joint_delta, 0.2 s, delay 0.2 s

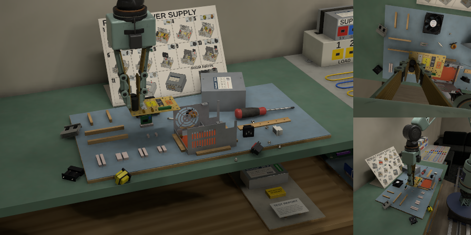R joints -37 38 91 0 49 54, 698 511 153, 2 2 -100, -30 -95 -3, 20. Torso joints 67. Base. Camera -548 1178 816, 74 -48 -46, -56 -83 -3

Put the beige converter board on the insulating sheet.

R515430634498453486494
